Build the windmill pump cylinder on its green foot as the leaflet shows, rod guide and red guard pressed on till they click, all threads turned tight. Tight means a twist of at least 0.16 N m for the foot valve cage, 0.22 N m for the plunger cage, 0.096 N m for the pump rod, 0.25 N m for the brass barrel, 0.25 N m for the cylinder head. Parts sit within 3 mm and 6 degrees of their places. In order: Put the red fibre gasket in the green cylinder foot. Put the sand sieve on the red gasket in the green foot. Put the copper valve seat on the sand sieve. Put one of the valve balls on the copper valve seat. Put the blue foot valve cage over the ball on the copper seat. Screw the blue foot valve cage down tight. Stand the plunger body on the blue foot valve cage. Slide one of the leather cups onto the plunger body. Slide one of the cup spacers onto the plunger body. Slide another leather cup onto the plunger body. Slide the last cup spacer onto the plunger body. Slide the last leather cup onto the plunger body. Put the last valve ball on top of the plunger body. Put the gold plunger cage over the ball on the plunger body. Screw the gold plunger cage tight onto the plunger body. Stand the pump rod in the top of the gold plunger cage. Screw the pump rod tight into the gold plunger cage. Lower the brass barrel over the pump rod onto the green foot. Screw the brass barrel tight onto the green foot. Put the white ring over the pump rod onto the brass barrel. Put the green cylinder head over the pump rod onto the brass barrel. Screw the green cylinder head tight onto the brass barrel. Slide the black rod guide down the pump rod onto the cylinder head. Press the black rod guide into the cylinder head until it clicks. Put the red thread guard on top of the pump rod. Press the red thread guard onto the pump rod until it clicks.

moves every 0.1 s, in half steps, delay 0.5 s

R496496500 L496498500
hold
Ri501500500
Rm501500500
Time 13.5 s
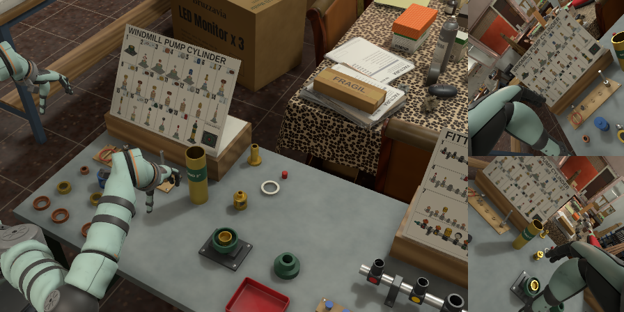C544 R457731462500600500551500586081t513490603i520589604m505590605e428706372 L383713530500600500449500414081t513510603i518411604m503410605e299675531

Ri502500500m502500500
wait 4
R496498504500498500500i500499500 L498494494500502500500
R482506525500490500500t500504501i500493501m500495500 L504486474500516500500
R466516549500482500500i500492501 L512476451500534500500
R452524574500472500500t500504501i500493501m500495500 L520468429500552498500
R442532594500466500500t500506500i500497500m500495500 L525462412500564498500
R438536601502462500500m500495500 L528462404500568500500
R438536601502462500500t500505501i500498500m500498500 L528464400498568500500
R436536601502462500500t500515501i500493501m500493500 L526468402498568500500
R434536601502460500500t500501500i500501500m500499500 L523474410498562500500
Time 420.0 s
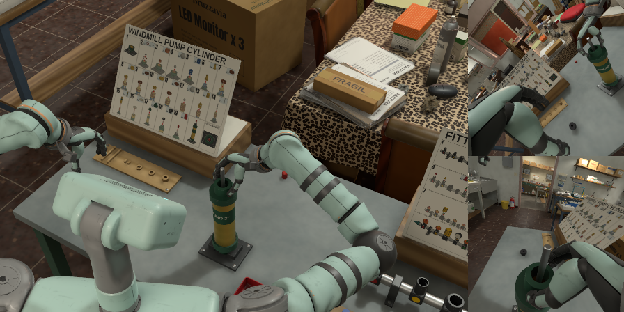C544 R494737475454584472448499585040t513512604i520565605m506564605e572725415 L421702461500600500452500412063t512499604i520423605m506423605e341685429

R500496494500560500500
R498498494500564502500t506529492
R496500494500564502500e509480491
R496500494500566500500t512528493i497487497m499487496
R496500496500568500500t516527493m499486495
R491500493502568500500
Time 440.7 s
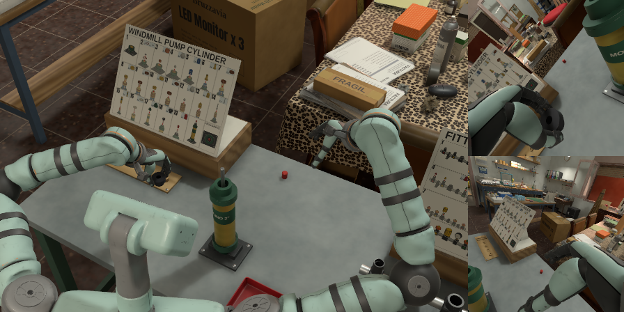C544 R545702469447584505510500599081t513492604i520587605m506587605e584714390 L452747493500600500438500421032t512483604i520438605m505439605e364722459

L579420460
L582426458
L569446465
L542474477
L519496489
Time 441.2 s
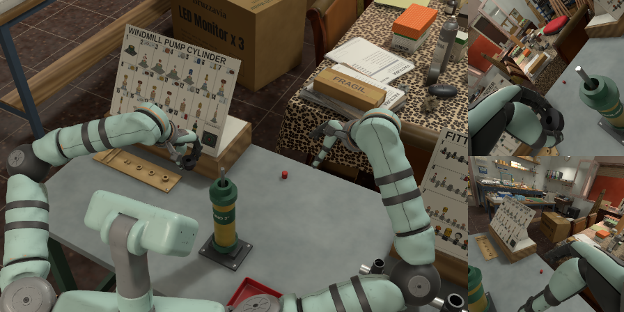C544 R545702469447584505510500599081t513492604i520587605m506587605e584714390 L474722482499600500438499421032t512483604i520438605m505439605e386703460

L506504496
L500512498
L498520496t502489498m500505499
L498518496
L498506498500500498500
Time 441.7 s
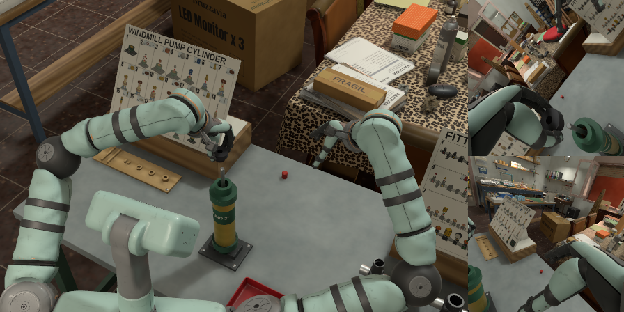C544 R546702469447584505510500599081t513492604i520587605m506587605e584714390 L492709474499600500438499422032t512483604i520438605m505439605e407691453

hold
hold
hold
hold
L496496498
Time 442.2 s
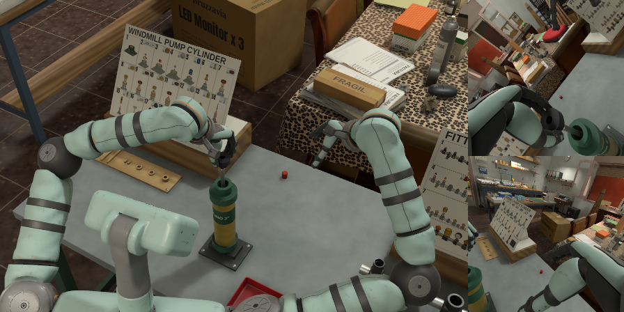C544 R545702469447584505510500599081t513492604i520587605m506587605e584714390 L493713474500600500438500422032t513483605i520438605m505439605e407693454

L494496498
hold
Lt500488498
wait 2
L498500496
L498504496
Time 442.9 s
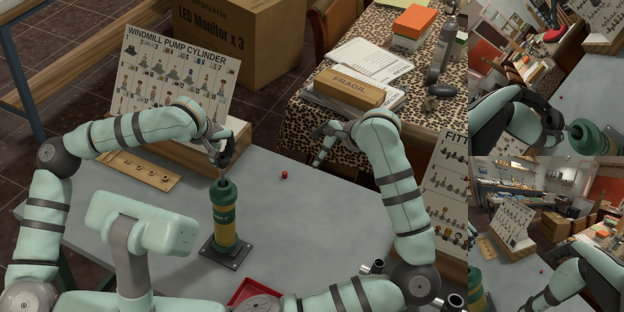C544 R545702469447584505510500599081t513492604i520587605m506587605e584714390 L493713474500600500438500422032t513483605i520438605m505439605e407693454

L496508496
L496512496
L498512498
L498512498
L498520498
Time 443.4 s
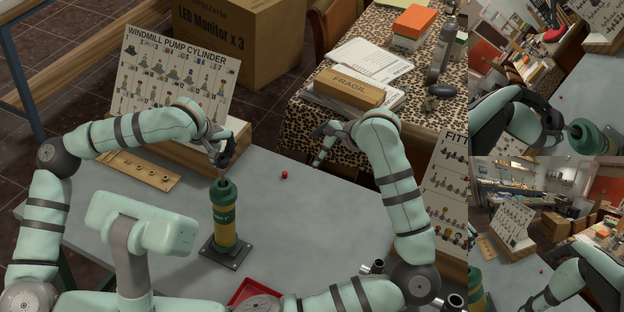C544 R545702469447584505510500599081t513492604i520587605m506587605e584714390 L493714474500600500438500422032t513483605i520438605m505438605e407693454

L496530498
L496540498
L498544498
L498538498
L498526496
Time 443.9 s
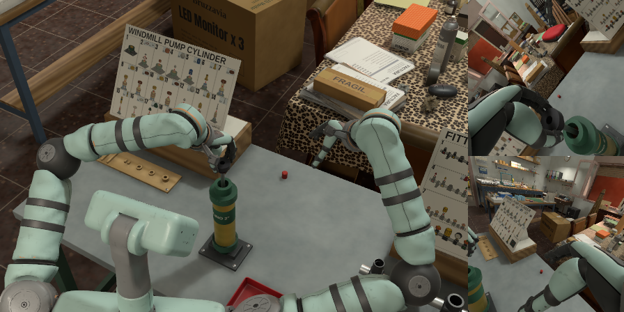C544 R545702469447584505510500599081t513492604i520587605m506587605e584714390 L493718474500600500438501422032t513483605i520438605m505438605e406695455

L496518498
L496510498
L498504498
hold
hold
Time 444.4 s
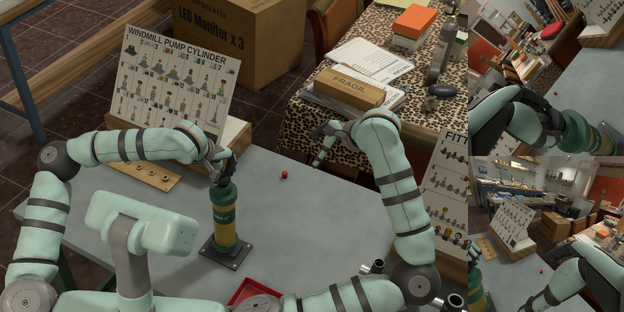C544 R545702469447584505510500599081t513492604i520587605m506587605e584714390 L493729474501600500438501421032t513483605i520438605m505438605e404700458

Lt500491498i500504499m500504499
Lt500497500i500501500m500501500
L496496498t500501500i500499500m500499500
Lt500501500i500499500
L498496498t500502500i500498500m500498500
Lt500502500i500497500m500497500
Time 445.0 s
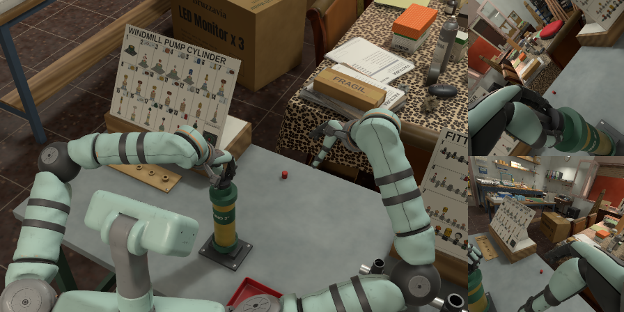C544 R545702469447584505510500599081t513492604i520587605m506587605e584714390 L493732474500600500438501421032t513483605i520438605m505438605e404701459

Lt500503500i500496500m500496500
Li500498500m500498500
hold
hold
hold
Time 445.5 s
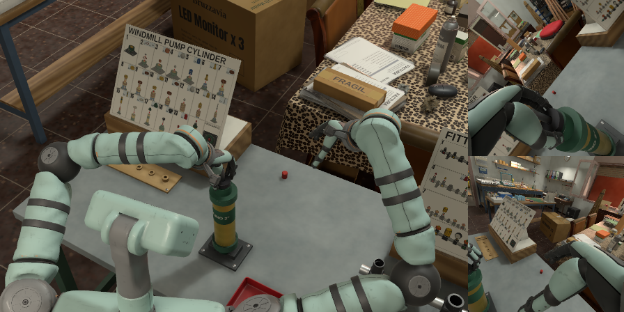C544 R545702469447584505510500599081t513492604i520587605m506587605e584714390 L493732474500600500438500422036t512485605i520437605m506437605e404701459

L498490498
L498482498
L498480498
L498480498
L496486498
L496494498
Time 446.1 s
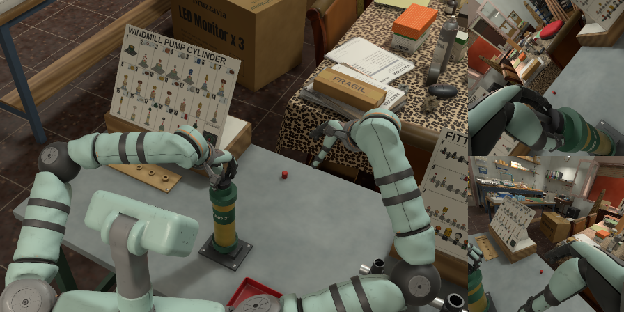C544 R545702469447584505510500599081t513492604i520587605m506587605e584714390 L493732474500600500438500422041t512488605i520434605m506434605e404701459

hold
hold
Lt501493500i500506500m500506500
Lt501488500i500511500m500512500
Lt501495499i500502499m500502499
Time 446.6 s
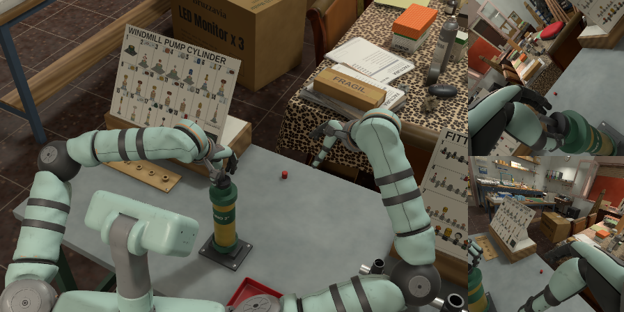C544 R545702469447584505510500599081t513492604i520587605m506587605e584714390 L493728474500600500438500422041t512488605i520434605m506434605e405699458

Lt500491498i499504499m500504499
Lt500497500i500504500m500504500
Lt500499500i500502500m500502500
Lt500496499i500503499m500503499
Lt500499500i500502500m500502500
Lt500498500i500501500m500502500
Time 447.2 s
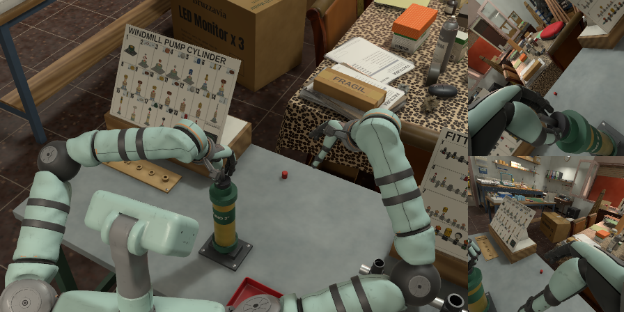C544 R545702469447584505510500599081t513492604i520587605m506587605e584714390 L493728474500600500438500422027t513479604i520440605m506441605e405699458

Lt500496499i499502500m500503499
Lt500502500i500499500m500499500
Lt500498500i500501500m500501500
L498500498t499503501i500500501m500499501
L498504498t500499500
L498508498t500495499i500502499m500503499
L496508498t500501501i500501500m500500501
L496514498t500502501
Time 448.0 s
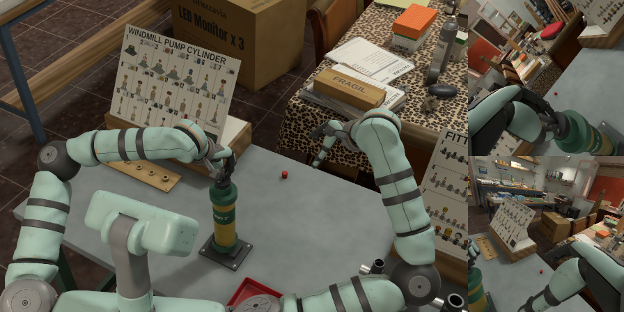C544 R545702469447584505510500599081t513492604i520587605m506587605e584714390 L493728474500600500438500422016t513474603i520445605m506446604e405699458

L498518500t500504501m500498501
hold
L500518500t500505501
Lm500498500
Lt500506501m500497500
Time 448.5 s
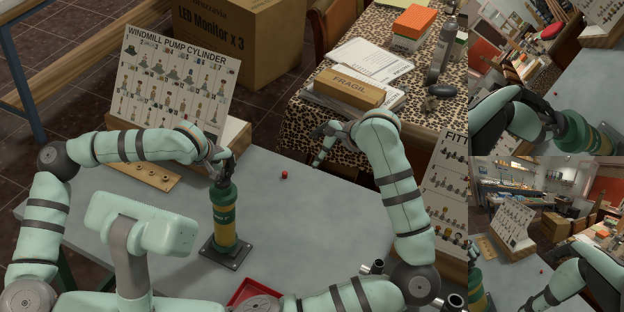C544 R545702468447584506510500599081t513492604i520587605m506587605e584714390 L493729473501600501438501421015t513473604i520445605m506447605e404700458

Li501500500
R497508512500500498500t500507500i500495500m500494500 L498512498t500512501i501493500m500492500
R496526530498500494500t500512500i500490500m500489500 L498498498t500520501i501485500m500485500
R492546550499500488500t500512500i500489500m500488500 L498476498500502502500t500526500i501480500m499481500
R491564565499500486500t500511500i500489500m500488500 L496446498t500518500i500486500m500489500
R488574573499500484500t500513500i500489500m500488500 L494436494t500502500i499497500m500498500
